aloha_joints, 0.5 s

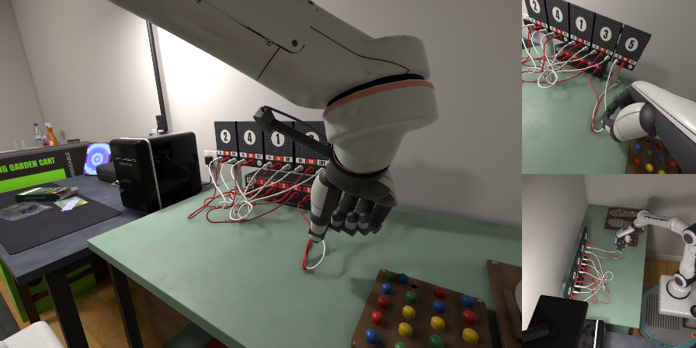R joints 45 5 115 -115 -64 129, 504 -229 856, -1 30 -95, 100 3 0, 0, tips 32 73 170, 30 90 179, 8 62 105, -14 57 94, -30 55 84. Torso joints 328. Base. Camera 131 -386 1097, 77 58 -28, 59 -81 -6
[0.793, 0.084, 1.999, -2.008, -1.111, 2.247, 0.00, 0.032, 0.073, 0.170, 0.030, 0.090, 0.179, 0.008, 0.062, 0.105, -0.014, 0.057, 0.094, -0.030, 0.055, 0.084, 0.328, 0.000, 0.000, 0.000]

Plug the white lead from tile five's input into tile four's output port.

[0.750, 0.105, 2.055, -2.010, -0.982, 2.152, 0.00, 0.031, 0.075, 0.170, 0.030, 0.089, 0.178, 0.008, 0.062, 0.105, -0.014, 0.058, 0.094, -0.030, 0.055, 0.084, 0.328, 0.000, 0.000, 0.000]
